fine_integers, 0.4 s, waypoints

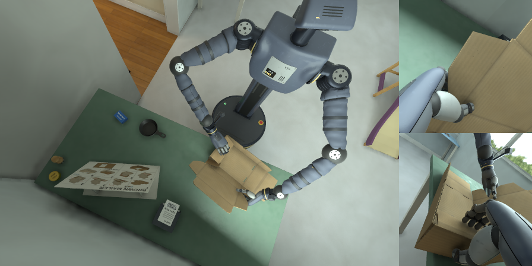R 474 -45 838, 11 28 -95, 34 89 30, 53, tips 15 12 124, 21 80 125, 4 80 125, -12 81 122, -28 83 110. L 669 150 867, -2 -93 -37, -91 -14 40, 1, tips 15 -37 125, 21 -55 126, 4 -52 126, -13 -51 122, -28 -53 110. Base. Camera 791 -94 1981, -27 -9 -96, -49 87 5
47445,-4467,83755,5565,29992,4604,5271,1504,1249,12424,2107,8029,12540,367,8009,12514,-1238,8102,12156,-2778,8297,10953,66913,14961,86655,16947,-11011,7205,128,1531,-3700,12479,2131,-5489,12581,388,-5167,12584,-1282,-5107,12202,-2788,-5270,10951,0,0,0

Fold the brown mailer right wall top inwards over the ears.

47514,-4600,85466,5295,29532,6337,4126,1529,1316,12408,2105,8014,12539,465,7911,12511,-1239,7898,12157,-2775,8158,10951,64501,15390,87585,16483,-11717,8284,0,2038,-7338,10471,1921,-3209,11549,479,-3847,11880,-1117,-4156,11863,-2645,-4778,10879,-6,-2,2
